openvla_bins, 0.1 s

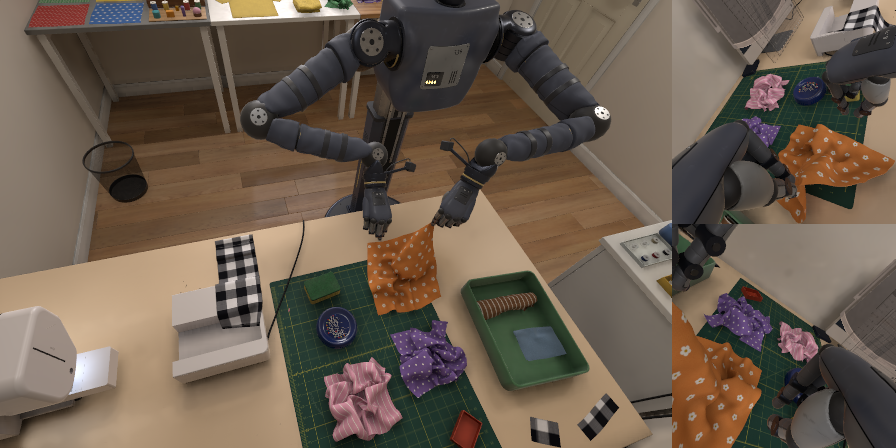R 123 30 946, -4 75 66, 12 66 -74, 2, tips 14 32 124, 17 53 126, 6 44 70, -10 40 62, -22 40 56. L 276 -8 916, -20 52 83, 49 -68 54, 0, tips 13 -42 126, 17 -52 126, 6 -45 63, -10 -43 56, -22 -42 51. Base. Camera 1677, 8 -58 -81

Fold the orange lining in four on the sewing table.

129 127 129 132 127 122 51 128 128 128 128 128 127 128 128 128 128 128 128 128 128 128 132 124 124 129 127 127 0 128 128 128 128 128 128 128 128 128 128 128 128 128 128 128 128 128 128
